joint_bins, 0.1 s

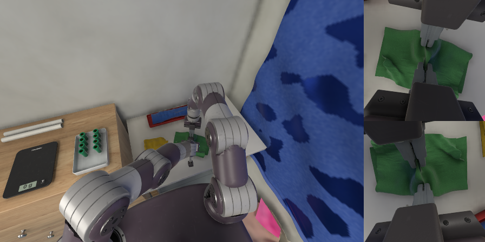R joints 11 50 31 66 4 42 -167, 474 -259 42, -16 9 -98, 46 89 0, 2. L joints -56 40 76 26 -65 16 86, 413 -229 34, 49 -29 -82, -49 -87 1, 7. Torso joints 737. Base. Head -20 52. Camera 14 -28 829, 58 -21 -79, -34 -94 0

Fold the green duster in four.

128 122 129 133 126 127 131 0 127 122 130 132 129 128 127 11 128 128 128 128 128 128
